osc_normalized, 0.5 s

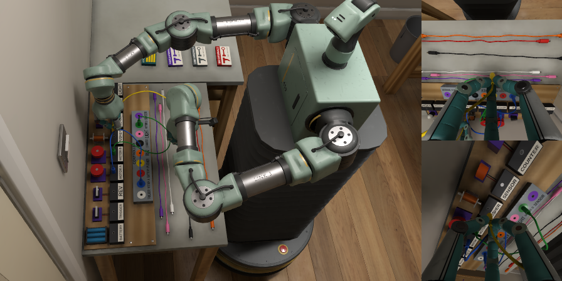R 624 -65 101, -10 1 -99, -99 0 10, 2, tips 0 -14 148, 4 5 146, -5 5 146. L 410 37 149, -5 -3 -100, -51 86 0, 1, tips 0 11 147, 5 -6 146, -5 -4 146. Base. Camera 534 718 1297, -16 -51 -85, -99 10 12

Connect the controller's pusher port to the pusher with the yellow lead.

[0.013, -0.001, -0.128, 0.000, 0.000, 0.000, 0.97, 0.000, 0.000, 0.000, 0.000, 0.000, 0.000, 0.000, 0.000, 0.000, 0.000, 0.000, 0.000, 0.000, 0.000, 0.000, 0.99, 0.000, 0.000, 0.000, 0.000, 0.000, 0.000, 0.000, 0.000, 0.000, 0.000, 0.000, 0.000]
